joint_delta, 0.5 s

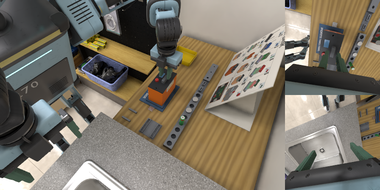R joints 137 26 -86 93 -67 103 -109, 461 -101 328, 0 0 -100, 0 100 0, 110. L joints -33 110 54 118 99 -82 -39, 418 366 146, 1 0 -100, 99 12 1, 24. Torso joints 441. Base. Camera 701 -58 692, -42 42 -80, 76 65 -6

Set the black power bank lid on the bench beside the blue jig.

L491502495497499510497500
